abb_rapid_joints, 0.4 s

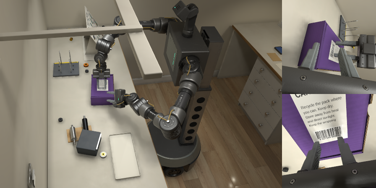R joints 96 -1 -102 66 -65 16 72, 591 49 100, 1 28 -96, -100 2 0, 36. L joints 64 61 -86 125 -9 -24 -39, 550 181 133, 66 -63 -40, -4 -57 82, 40. Torso joints 707. Base. Camera 611 1418 1341, -15 -71 -69, -99 14 7
T_ROB_R: MoveAbsJ [95.9,-1.3,-102.3,66.0,-65.4,15.7,72.5], vmax, fine, tool0;
T_ROB_R: g_MoveTo 36.1;
T_ROB_L: MoveAbsJ [64.0,60.9,-85.8,124.8,-9.1,-24.3,-39.2], vmax, fine, tool0;
T_ROB_L: g_MoveTo 40.3;
Set_torso [707.2];
Set_base [0.0,0.0,0.0];

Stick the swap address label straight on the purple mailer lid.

T_ROB_R: MoveAbsJ [94.3,-2.8,-103.0,63.9,-64.6,15.1,71.9], vmax, fine, tool0;
T_ROB_L: MoveAbsJ [64.0,60.9,-85.8,124.6,-9.1,-24.0,-39.2], vmax, fine, tool0;
